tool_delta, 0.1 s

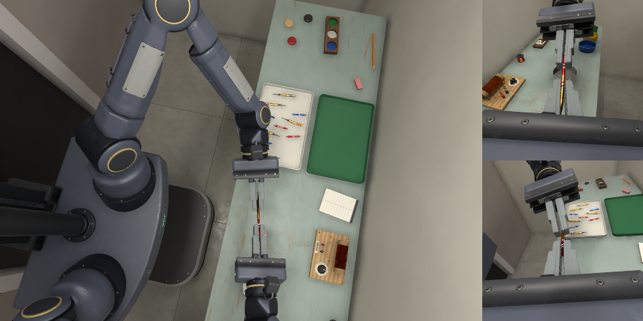R 44 793 6, 0 34 94, 99 12 -4, 3. L 43 801 66, 6 33 -94, -99 10 -3, 6. Camera 982, 0 98 22, 100 0 0

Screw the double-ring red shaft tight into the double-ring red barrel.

R499499500499499557497 L500500500504500506494
